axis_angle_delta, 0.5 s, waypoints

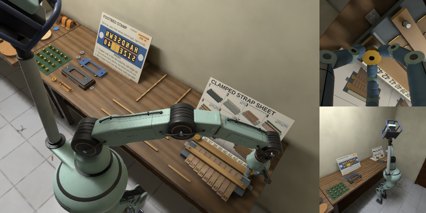R 370 -565 898, 0 -1 -100, -30 96 -1, 23, tips 0 -21 146, 17 8 146, -17 9 146. Base. Camera -241 -530 1954, 48 39 -79, 63 -77 0

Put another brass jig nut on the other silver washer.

position: 0.0 0.0 -0.6; rotation: 0.00 0.00 -1.00 6.0; gripper: 0.9; thumb: -0.1 1.2 -0.6; index: -1.6 -0.9 -0.8; middle: 1.5 -0.9 -0.8
